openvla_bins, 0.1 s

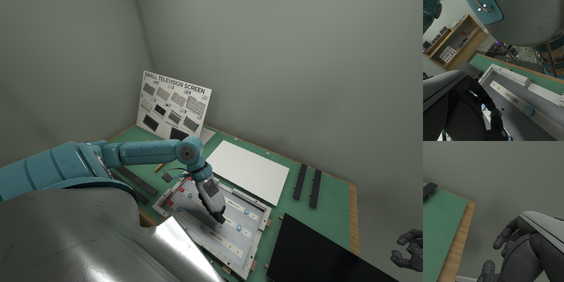R 475 279 397, -11 56 82, 79 -45 41, 13, tips 18 28 106, 17 67 107, 6 44 75. L 4 228 483, 3 75 66, -66 -48 58, 4, tips 18 -33 106, 18 -60 108, 7 -44 63. Base. Head 45 43. Camera 554, 0 -73 -69

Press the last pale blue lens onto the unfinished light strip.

128 128 128 128 128 128 34 128 128 128 128 128 128 128 128 128 139 142 120 128 131 130 0 128 128 128 128 128 128 128 128 128 128 128 128 128 128
